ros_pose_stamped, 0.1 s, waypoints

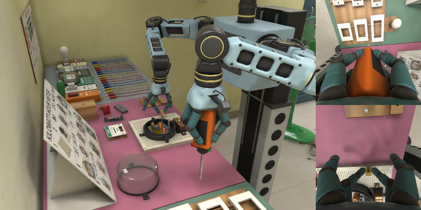R 337 -167 42, 0 -3 -100, -100 3 0, 112, tips 18 -72 129, 19 57 134, -19 15 132, -19 -15 132. L 432 393 258, 0 0 -100, 100 -9 0, 19, tips 19 17 130, 19 -18 130, -19 -17 130, -19 17 130. Base. Camera 718 868 612, -30 -84 -45, -94 34 -1
right_pose: {position: {x: 0.3371, y: -0.1674, z: 0.0425}, orientation: {x: 0.698, y: -0.716, z: 0.011, w: 0.011}}
right_gripper: {position: 0.1117}
right_thumb: {thumb_x: 0.0184, thumb_y: -0.0717, thumb_z: 0.1286}
right_index: {index_x: 0.0186, index_y: 0.0566, index_z: 0.1339}
right_middle: {middle_x: -0.0186, middle_y: 0.0149, middle_z: 0.1318}
right_ring: {ring_x: -0.0186, ring_y: -0.0145, ring_z: 0.1318}
left_pose: {position: {x: 0.4317, y: 0.3932, z: 0.2581}, orientation: {x: 0.737, y: 0.676, z: 0.002, w: 0.001}}
left_gripper: {position: 0.0193}
left_thumb: {thumb_x: 0.0189, thumb_y: 0.0175, thumb_z: 0.1303}
left_index: {index_x: 0.0186, index_y: -0.0180, index_z: 0.1302}
left_middle: {middle_x: -0.0186, middle_y: -0.0169, middle_z: 0.1304}
left_ring: {ring_x: -0.0186, ring_y: 0.0168, ring_z: 0.1305}
base: {forward: 0.0000, left: 0.0000, turn_left: 0.000}

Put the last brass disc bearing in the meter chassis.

right_pose: {position: {x: 0.3374, y: -0.1566, z: 0.0508}, orientation: {x: 0.698, y: -0.716, z: 0.014, w: 0.012}}
right_thumb: {thumb_x: 0.0184, thumb_y: -0.0708, thumb_z: 0.1291}
right_index: {index_x: 0.0186, index_y: 0.0564, index_z: 0.1340}
right_middle: {middle_x: -0.0186, middle_y: 0.0117, middle_z: 0.1310}
right_ring: {ring_x: -0.0186, ring_y: -0.0114, ring_z: 0.1310}
left_pose: {position: {x: 0.4318, y: 0.3937, z: 0.2588}, orientation: {x: 0.737, y: 0.676, z: 0.002, w: 0.001}}
left_gripper: {position: 0.0046}
left_thumb: {thumb_x: 0.0175, thumb_y: -0.0099, thumb_z: 0.1159}
left_index: {index_x: 0.0206, index_y: 0.0250, index_z: 0.0972}
left_middle: {middle_x: -0.0166, middle_y: 0.0251, middle_z: 0.0994}
left_ring: {ring_x: -0.0166, ring_y: -0.0262, ring_z: 0.0994}
base: {forward: 0.0005, left: 0.0001, turn_left: 0.001}
